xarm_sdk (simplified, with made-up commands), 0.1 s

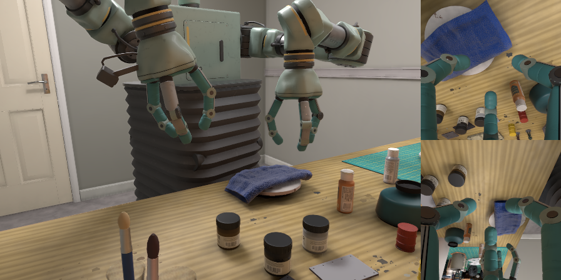R 408 -306 177, 6 25 -97, -74 67 13, 42, tips 0 -29 147, 25 15 146, -25 14 147. L 439 -43 115, 0 0 -100, 18 98 0, 59, tips 0 38 147, 32 -19 147, -33 -19 146. Camera 806 -587 276, -75 62 -24, 64 76 -3
right.set_servo_cartesian([408.2, -306.0, 177.4, 172.5, 12.8, -133.8])
right.set_gripper_position(254)
right.move_thumb(0.0, -29.2, 146.5)
right.move_index(25.2, 14.7, 146.3)
right.move_middle(-25.5, 14.5, 146.6)
left.set_servo_cartesian([438.9, -43.3, 115.1, 179.8, 0.2, 169.9])
left.set_gripper_position(354)
left.move_thumb(0.0, 37.8, 146.7)
left.move_index(32.2, -18.8, 146.7)
left.move_middle(-32.7, -19.1, 146.5)

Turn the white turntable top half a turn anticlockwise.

right.set_servo_cartesian([408.3, -305.9, 177.4, 172.5, 12.8, -133.8])
right.move_thumb(0.0, -29.1, 147.3)
right.move_index(25.6, 14.2, 146.2)
right.move_middle(-25.4, 14.4, 146.7)
left.set_servo_cartesian([417.3, 12.0, 134.9, 179.7, -0.2, 169.9])
left.set_gripper_position(358)
left.move_thumb(0.0, 37.6, 146.4)
left.move_index(32.7, -19.2, 146.7)
left.move_middle(-33.3, -19.4, 146.5)
